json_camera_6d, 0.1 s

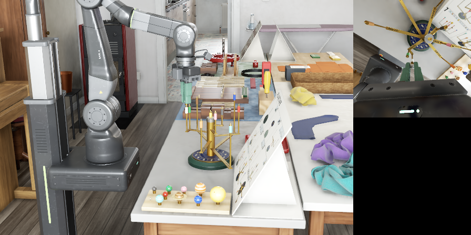R 34 -62 1731, 2 96 28, 54 23 -81, 10. Camera 1435, -2 -96 -28
{"arm": {"position": [0.034, -0.062, 1.731], "rotation": [0.841, -0.169, 0.513, 0.540, 0.228, -0.810], "gripper": 0.010}}

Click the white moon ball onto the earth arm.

{"arm": {"position": [0.034, -0.060, 1.731], "rotation": [0.841, -0.170, 0.513, 0.540, 0.227, -0.810], "gripper": 0.000}}
